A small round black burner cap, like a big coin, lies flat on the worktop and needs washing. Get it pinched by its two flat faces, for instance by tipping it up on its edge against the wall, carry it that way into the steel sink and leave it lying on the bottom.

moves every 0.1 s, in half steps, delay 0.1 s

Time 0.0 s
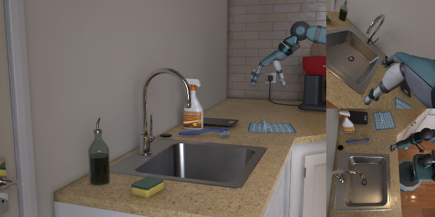C509 R605541672500600499407500537096t515488623i521606624m504606625e712518635

hold
Rt507504501i500503499m500501500
Rt537527501i501509496m500509499
Rt558557487i503525486m500522495
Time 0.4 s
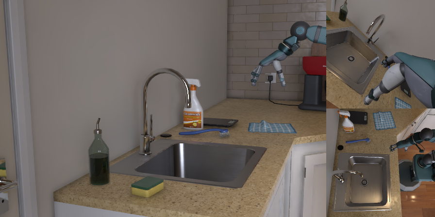C509 R605541672500600499407500537096t516489623i521606624m504606625e712518635

Rt551582467i505530479m500539482
Rt511588453i505530475m500536479
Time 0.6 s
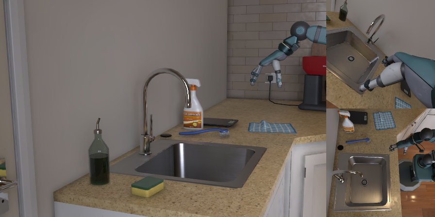C509 R605541672500600499407500537090t551511624i522615620m504616624e712518635

Rt486563463i503516485
Rt480533480i501508491m500509491
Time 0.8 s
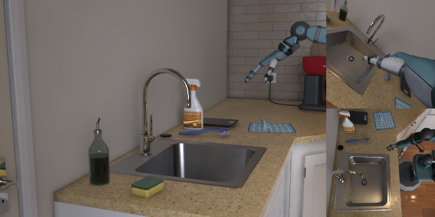C509 R605541672500600499407500537056t580569596i525635607m504644611e712518635

Rt487512492
Rt491505498i500503496
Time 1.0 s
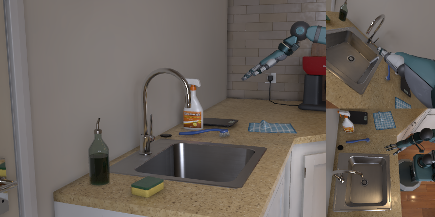C509 R605541672500600499407500537033t564598577i526641601m504652604e712518635

R500494500t495503499
R500480500e500482500
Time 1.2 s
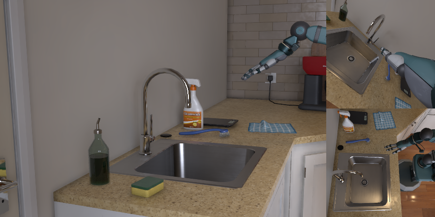C509 R605541672500600499407500537029t558602575i526640601m504653602e712518635

R500466500e500464500
R500462500e502454500
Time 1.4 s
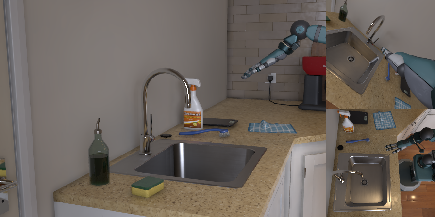C509 R605539672500600499407500537028t556604575i526641601m504653602e712517635

R500468500t501500500e502462500
R500480500e500478500
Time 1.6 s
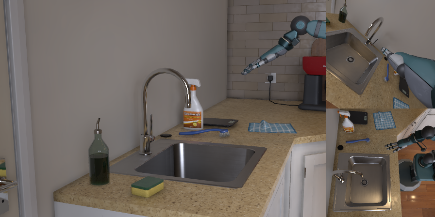C509 R605535672500600499407500537028t556604575i526641600m504653602e712512635

hold
hold
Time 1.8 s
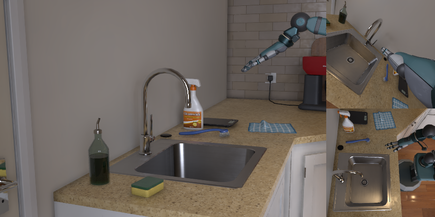C509 R605532672500600499407500537029t557603575i526641600m504653602e712509635

R483514515500502500500t498501500
R462528531500504502500
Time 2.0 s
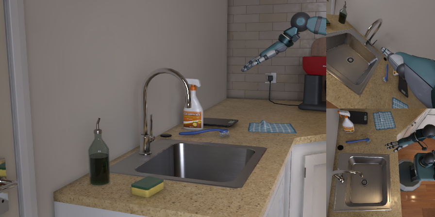C509 R605532672500600499407500537029t557603575i526641600m504653602e712509635

R440546548502506502500
R432554557502506502500t501500500
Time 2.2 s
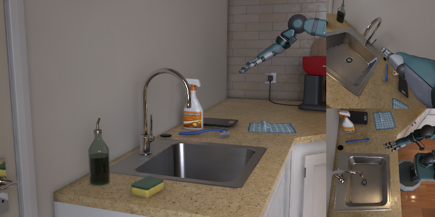C509 R602535674500600499408500539028t556604575i526641600m504653602e709509636

R427560561502506502500
R425560563502506502500
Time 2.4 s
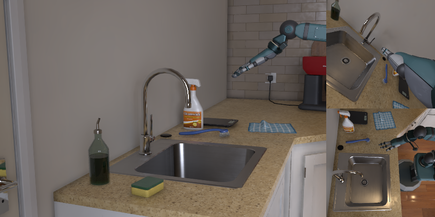C509 R594541680499600499409499540028t556604575i526641600m504653602e702508638

R425562563502504504500t499500500
R425562563504504504500t498501500
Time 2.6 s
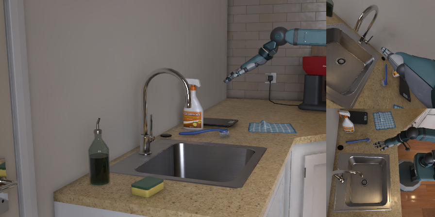C509 R586547686499600500409499542029t557603574i526641600m504653602e695508641

R427560563504504504500
R425560563t500501500
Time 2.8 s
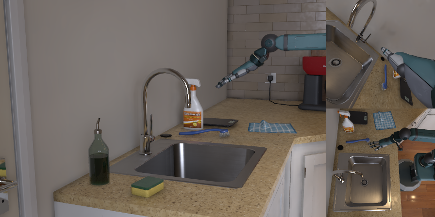C509 R576555694498600501410497544029t556604574i526641600m504653602e683509647

R425562561502504502500t500500499
R425562561502504504500t501500500
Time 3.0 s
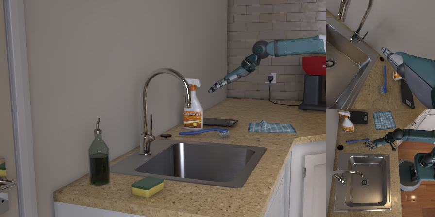C509 R570560699497600501411497545028t556604574i526641600m504653602e679510649

R427562563
R427562563504502504500
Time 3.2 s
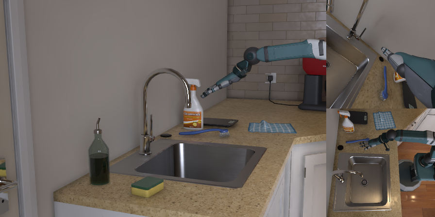C509 R562566705497600501411496546029t557603574i526641600m504653602e671513654

R425566561502502504500
R425566559502502504500
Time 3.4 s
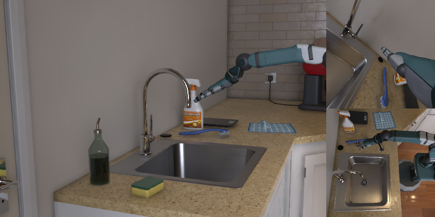C509 R555573711496600502412495547029t557603574i526641600m504653602e662517659

R427568559502502504500t498501500
R429570559502502502500
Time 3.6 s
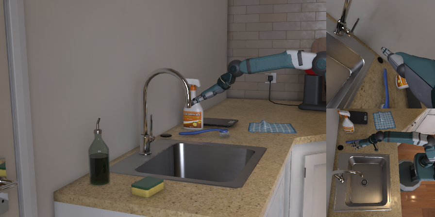C509 R547579717495600502412495548029t557603574i526641600m504653602e654522663

R434574555502502502500
R436574551t500499500
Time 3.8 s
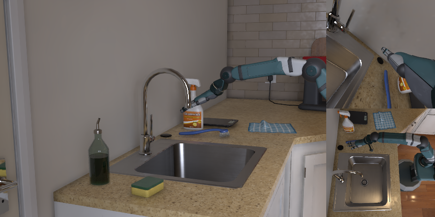C509 R540587723495600503413494548028t556604574i526641600m504653602e646530668

R445568544502502502500t501499500
R455558537t501500500
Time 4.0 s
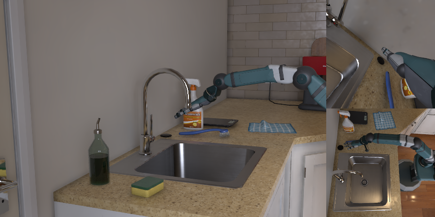C509 R533595729495600503413494549028t555604574i526641600m504653602e639538673

R466544528
R474532520
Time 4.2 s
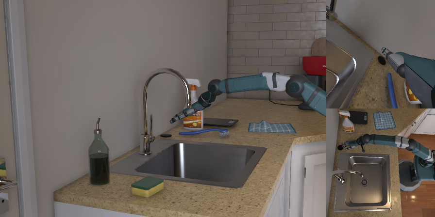C509 R528601733495600503413494549029t556604574i526641600m504653602e634546676

R485520513t499500500
hold
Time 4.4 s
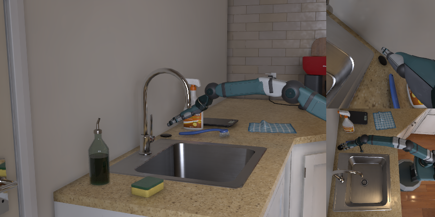C509 R525605735495600503413494549028t556604574i526641600m504653602e632552678

R498500502
hold
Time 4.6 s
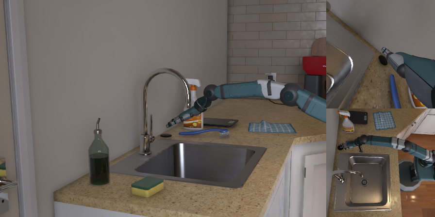C509 R524606735494600504413493549028t555604574i526641600m504653602e631553678

hold
hold
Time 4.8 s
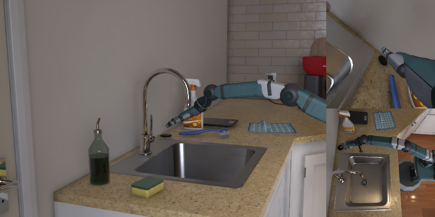C509 R524606736494600504413493549028t555604574i526641600m504653602e631554678

R494512506
R487528511
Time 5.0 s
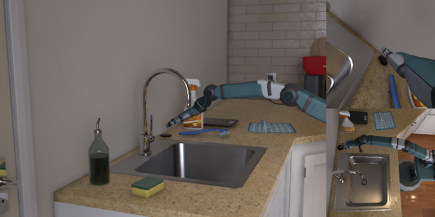C509 R524606736494600504413493549028t555604574i526641600m504653602e631554678

R483540515500502500500
R483540515
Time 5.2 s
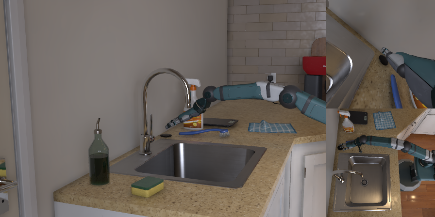C509 R523608737494600504413493549028t555604574i526641600m504653602e629557679

R489534509
R494530506
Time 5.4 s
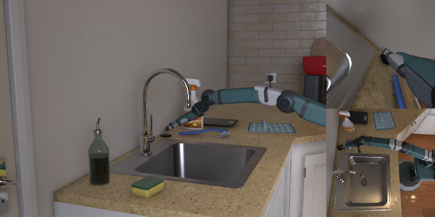C509 R521612738494600503414493550028t555604574i526641600m504653602e628562681

R498518502
R500512500m501499501
